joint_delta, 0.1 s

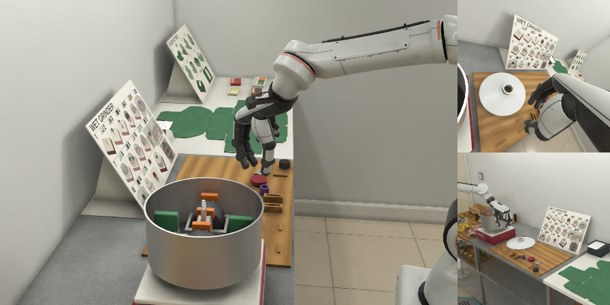R joints 9 -9 116 -40 56 27, 538 -126 996, -8 -1 -100, 78 -62 -6, 40, tips 21 36 176, 34 97 178, 9 97 178, -14 58 94, -30 55 84. Torso joints 398. Base. Camera 264 991 1541, 27 -87 -41, -95 -30 1

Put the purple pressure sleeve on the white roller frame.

R594518519643370331501t500499500r500500500l500500499 B500500500
